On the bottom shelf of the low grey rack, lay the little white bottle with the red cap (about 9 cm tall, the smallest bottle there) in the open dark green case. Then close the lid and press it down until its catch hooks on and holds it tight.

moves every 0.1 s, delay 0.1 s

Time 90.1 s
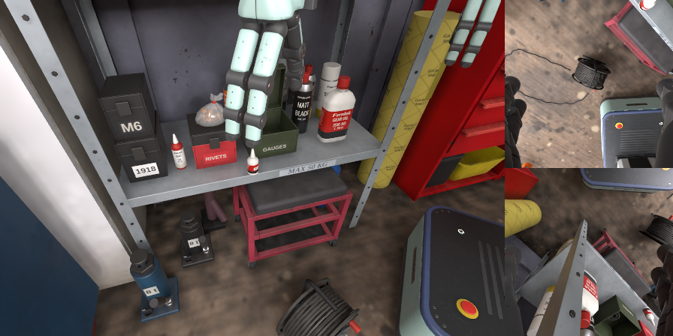C541 R625547418500600500452500412152t500408677i515590678m485590678e699427423 L509545342500600500548500588152t500592677i515409678m485409678e584448304

hold
L500503502501501501500t500496500i500504500m500504500
L500507504502501503500t500493500i500508500m500508500
L501514507504502505500t500490500i500510500m500510500
L502520511507503508500t500490500i500510500m500510500
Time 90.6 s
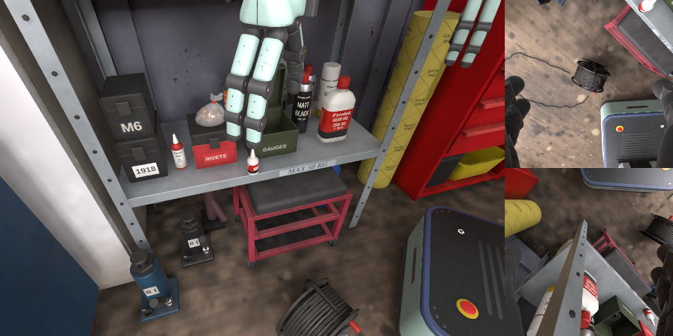C541 R625547418500600500452500412152t500408677i515590678m485590678e699427423 L508547344497600502549500587148t500586677i515416678m485416678e584447304

L502526514508504510500t500491500i500510500m500510500
L502530517510504512500t500493500i500510500m500510500e502496485
L502532518511505513500t500494500i500510500m500510500
L502533518511505513500t500494500i500510500m500510500
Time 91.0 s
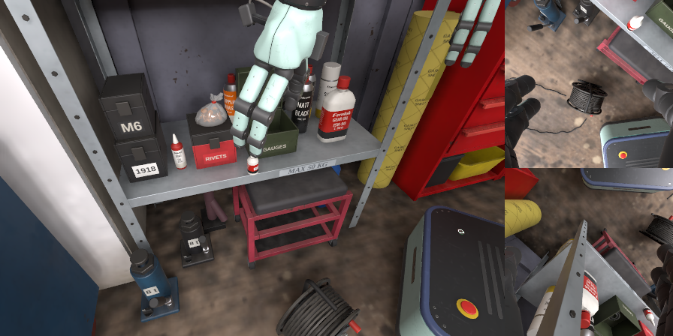C541 R625547418500600500452500412152t500408677i515590678m485590678e699427423 L509558350484598515554496584123t500575677i515429678m485429678e585446300

L502533518511505514500t500493500i500511500m500511500
L502534518511505514500t500493500i500511500m500511500
L502534518511505513500t500492500i500511500m500511500
L501534518511505513500t500492500i500511500m500511500
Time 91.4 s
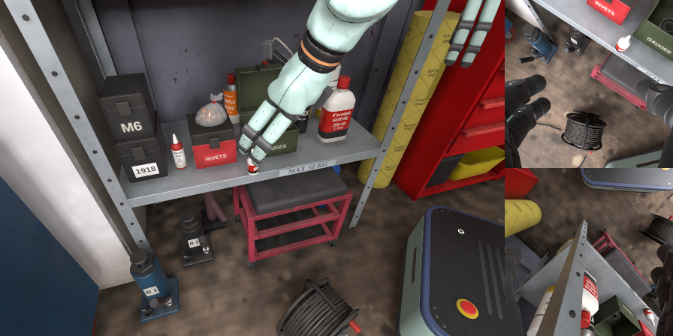C541 R625547418500600500452500412152t500408677i515590678m485590678e699427423 L510572358469590532561494579102t500566677i515442678m485442678e583447297

L501534518512505514500t500492500i500511500m500511500
L502535518512505514500t500491500i500511500m500511500
L502535518511505513500t500491500i500512500m500512500
L501536519511505513500t500491500i500512500m500512500
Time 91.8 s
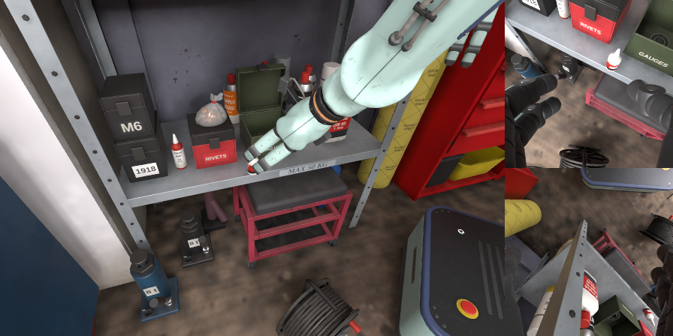C541 R625547418500600500452500412152t500408677i515590678m485590678e699427423 L510588368455574550569493572074t500554677i515457678m485457678e572460298

L501537519512505514500t500491500i500505500m500505500
L501537519512506514500t500490500i500505500m500505500
L501537519512506514500t500489500i500504500m500504500
L500537519512505514500t500489500
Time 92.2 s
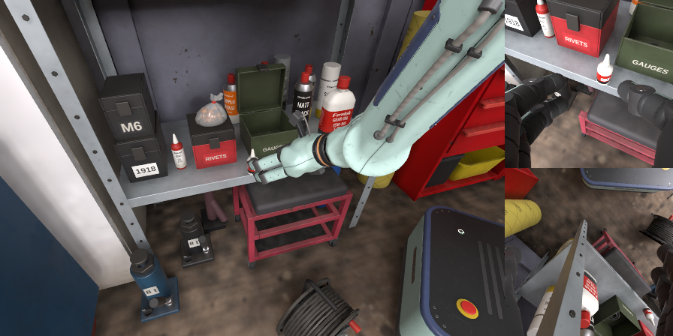C541 R625547418500600500452500412152t500408677i515590678m485590678e699427423 L511600375448558563575495566057t500544677i515464678m485464678e562476298

L501536518511505514500t500496499i500504499m500504499e479569499
L501532516510504512500t500490497i500509498m500509498e485563499
L501527513508504510500t500497500i500501500m500501500e490555497
L501519510506503508500t500494499i500502499m500502499e495540499
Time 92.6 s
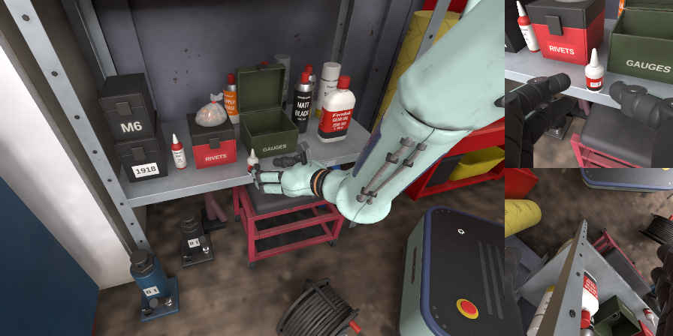C541 R625547418500600500452500412152t500408677i515590678m485590678e699427423 L511614383445539574579498561039t500533676i515471677m485471677e553502297

L501513506504502505500t500502501i500496501m500496501
L500506503
L499501500501500501500t500502501
hold
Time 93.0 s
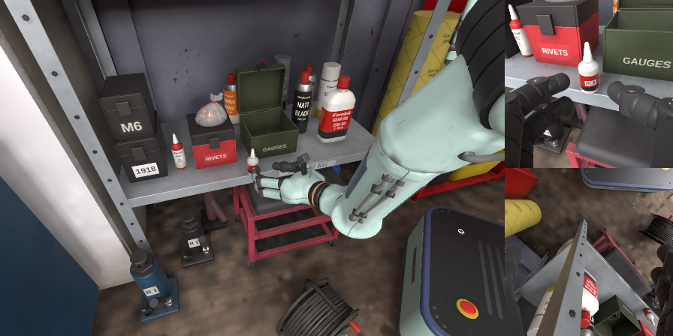C541 R625547418500600500452500412152t500408677i515590678m485590678e699428423 L511618385444531577581500559043t500534676i515468678m485468678e552514297

hold
L500500501
L497502504
L494503508
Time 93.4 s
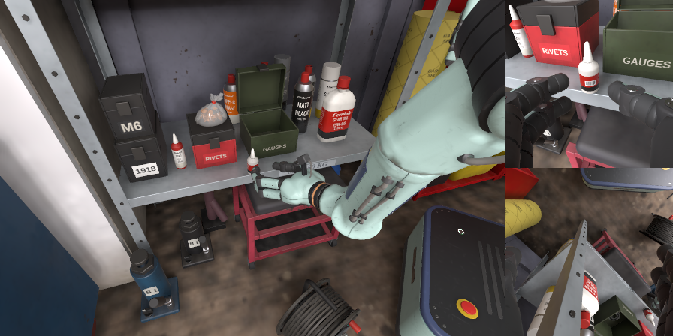C541 R625547418500600500452500412152t500408677i515590678m485590678e699428423 L511618385444531577581500559043t500534677i515468678m485468678e552514297

L491504512
L489505515
L488507516
L487507516500499500500
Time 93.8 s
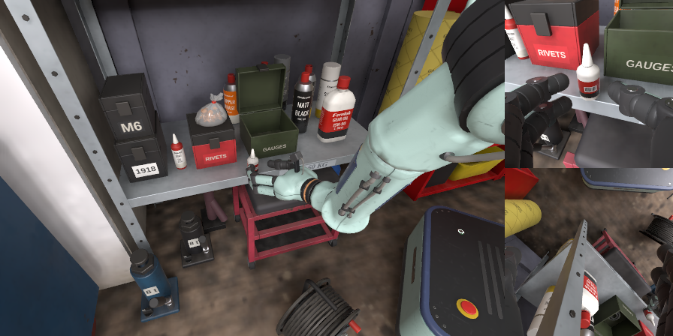C541 R625547418500600500452500412152t500408677i515590678m485590678e699428423 L507620391444531577581500559043t500534677i515468678m485468678e552517300

L488506516
L488505515
L490505512
L494504509
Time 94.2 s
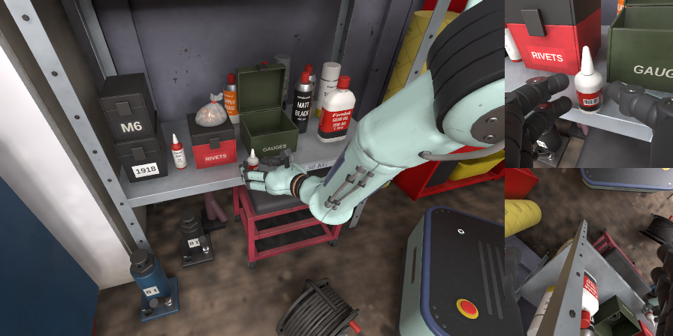C541 R625547418500600500452500412152t500408677i515590678m485590678e699428423 L502623397444531577581500559043t500534677i515468678m485468678e553521305

L497501505
hold
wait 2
Lt500496500i500504500m500504500
Lt500495500i500505500m500505500
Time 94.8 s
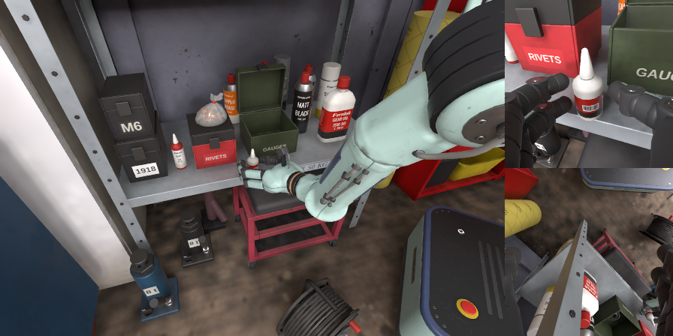C541 R625547418500600500452500412152t500408677i515590678m485590678e699428423 L501623399444531577581500559043t500534677i515468678m485468678e554523307

Lt500495500i500505500m500505500
Lt500495500i500505500m500505500
Lt500495500i500505500m500505500
Lt500495500i500505500m500505500
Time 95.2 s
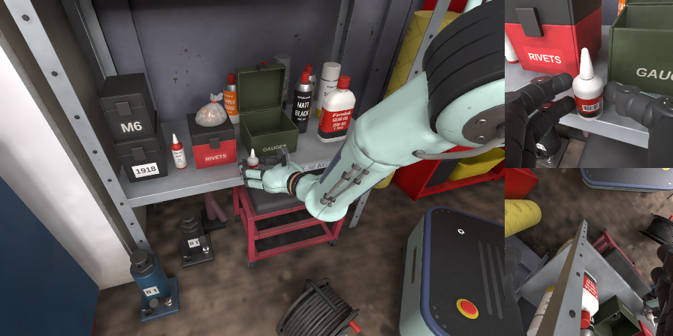C541 R625547418500600500452500412152t500408677i515590678m485590678e699428423 L501623399444531577581500559030t500527677i515474678m485474678e554523307

Lt500499500i500501500m500501500
Lt500492497i500506498m500506498
Lt500485494i500511496m500511496
Lt500480492i500515495m500515495
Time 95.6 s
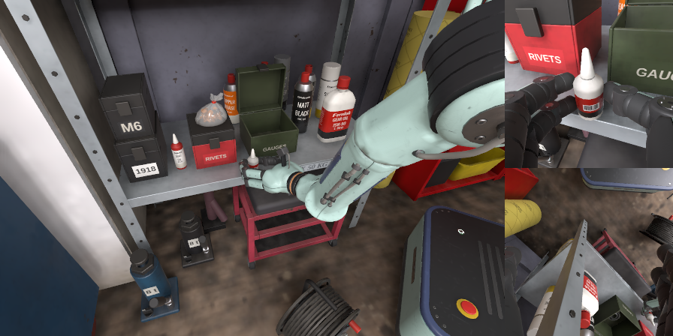C541 R625547418500600500452500412152t500408677i515590678m485590678e699428423 L501623399444531577581500559027t500525677i515476678m485476678e554523307

L500499500500501501500
L501496500499502502500i500515495m500515495e501494505
L501494500498504503500e501490505
L501491502497505503500e500490502
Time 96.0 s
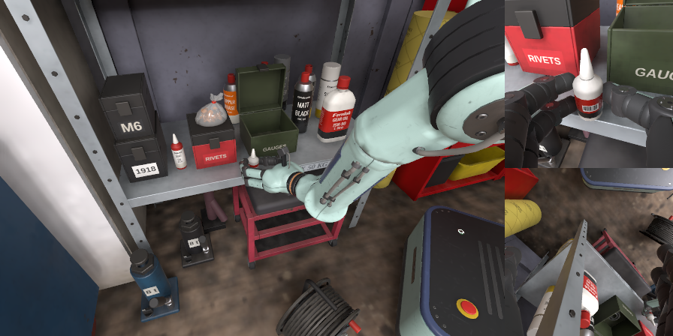C541 R625547418500600500452500412152t500408677i515590678m485590678e699427423 L502622399445530578582502558025t500524676i515476678m485477678e554522308

L502491502496505504500e500489500
L502486503495507506500e501483502
L504483504493510508500e502479506
L504479504490513510500
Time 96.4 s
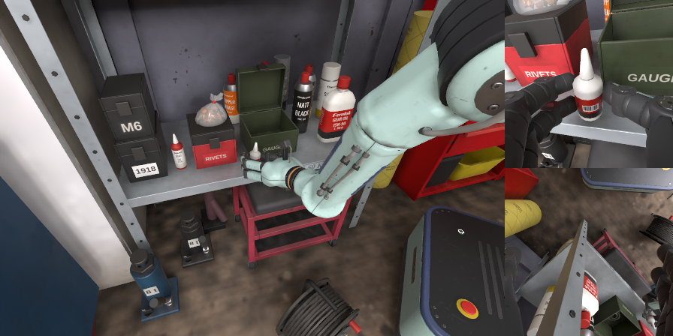C541 R625547418500600500452500412152t500408677i515590678m485590678e698427424 L503618400450532580586512549025t500524676i515477678m485477678e554517309

L504474507488516513500
L505474508487518514500
L505476509488519514500
L504478509489518513500
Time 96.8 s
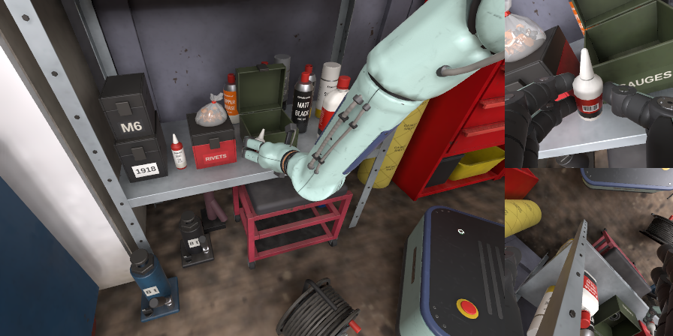C541 R625547418500600500452500412152t500408677i515590678m485590678e698427424 L506607404465537586590538520025t500524676i515477678m485477678e557502314

L504482510489516513500
L503484510489515512500e510480517
L503485510490515511500e510483518
L502486510490514511500
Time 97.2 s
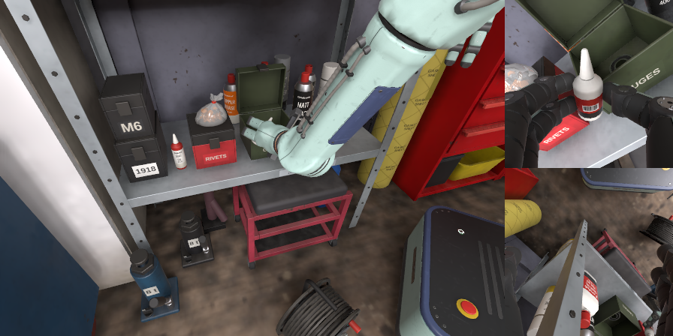C541 R625547418500600500452500412152t500408677i515590678m485590678e698427423 L507601407476544587584554497025t500524676i515477678m485477678e560495318

L503488511490515512500
L503488513489516513500
L503488515488517514500
L503487517487519515500
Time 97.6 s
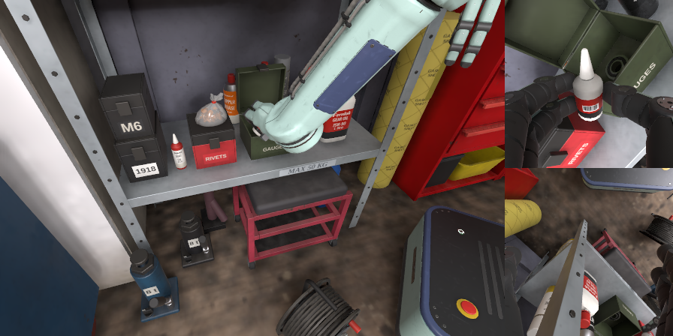C541 R625547418500600500452500412152t500408677i515590678m485590678e698427423 L509596412486552584569566470025t500524676i515477678m485477678e564489325

L503489519487521516500
L503491520486522517500
L503494521486522517500
L502496523486521518500
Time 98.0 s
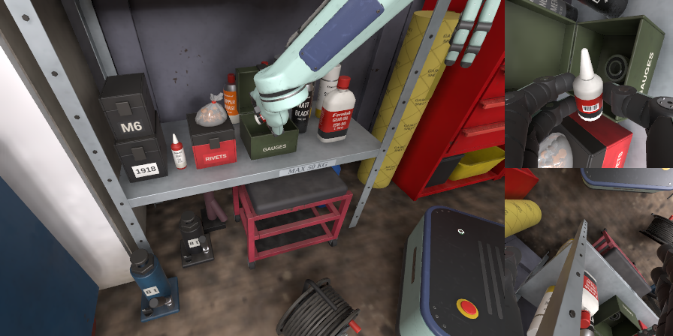C541 R625547418500600500452500412152t500408677i515590678m485590678e698427423 L511592419497565576538571441025t500524676i515477678m485477678e571487335

L502499523486521518500
L502502523486522518500
L502506523486521518500
L501510523487520518500
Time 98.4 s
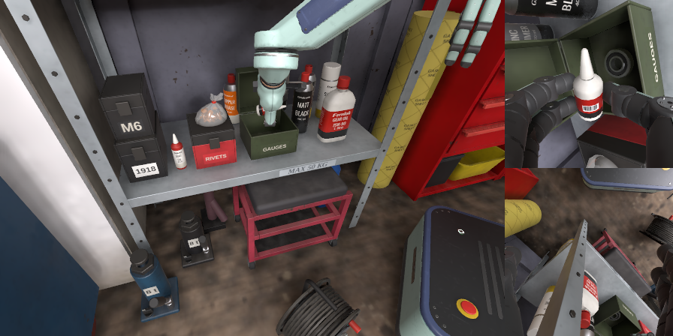C541 R625547418500600500452500412152t500408677i515590678m485590678e698427423 L512592429499578562497562422025t500524676i515477678m485477678e578490347

L501513521488519517500
L501515517490516515500
L501514513493512512500
L500512509496508508500
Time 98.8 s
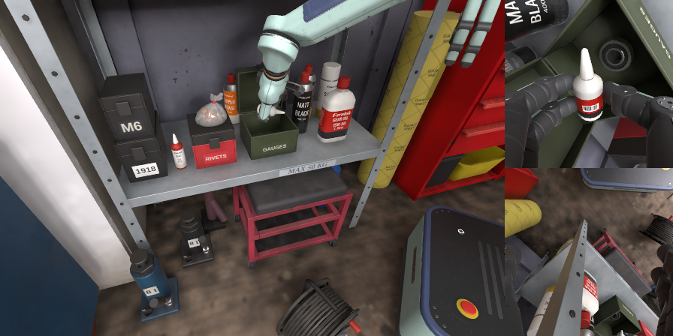C541 R625547418500600500452500412152t500408677i515590678m485590678e698427423 L513598436495586550463545419025t500524676i515477678m485477678e584500357

L500508505498505505500
hold
hold
hold
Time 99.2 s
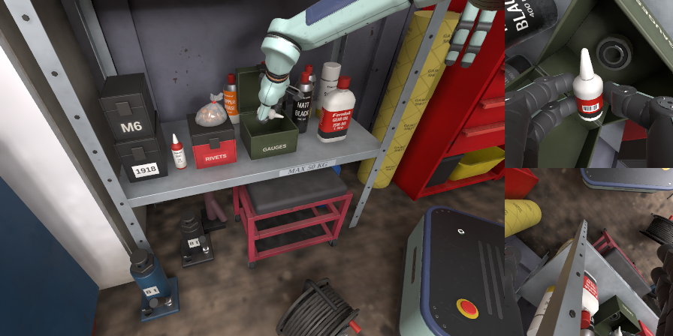C541 R625547418500600500452500412152t500408677i515590678m485590678e698427423 L513601438492587548455540420025t500524676i515477678m485477678e586504360

hold
L500499501499503502500
L499500501498507504500
L499503503496510505500
L499508505494510506500
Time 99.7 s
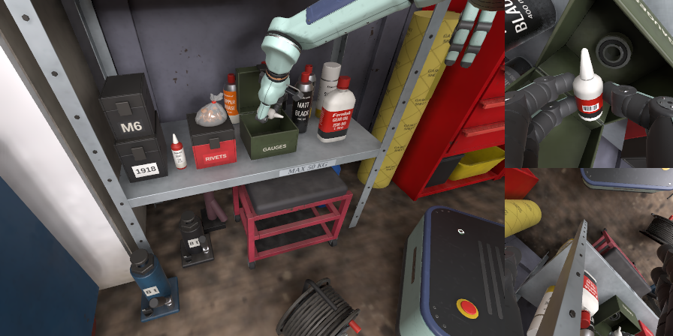C541 R625547418500600500452500412152t500408677i515590678m485590678e698427423 L513601439492587548450538422025t500524676i515477678m485477678e586504360

L499515507494508507500
L499521506495505506500
L499525504498502505500
L499526502500500504500
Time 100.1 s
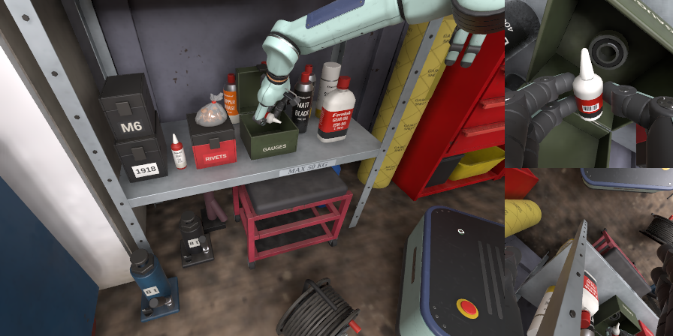C541 R625547418500600500452500412152t500408677i515590678m485590678e699427423 L512607441490590542438527426025t500524676i515477678m485477678e586513362

L499524501500500503500
L499521500501499502500
L499515500501499502500
L500511500
